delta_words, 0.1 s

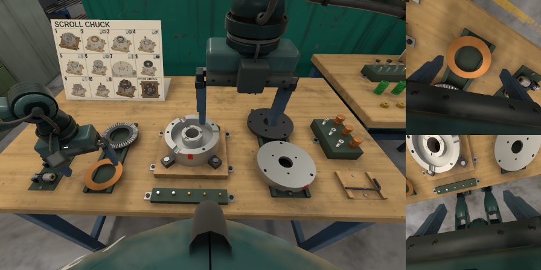R 60 209 238, 0 100 0, 100 0 -3, 110. L -296 410 270, 6 100 0, -97 5 -24, 110. Base. Head 2 47. Camera 1332, 0 73 68, 100 0 0

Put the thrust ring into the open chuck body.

R right 0 L right 8 down 7 away 5 cw 2 tipleft 2 B500500500
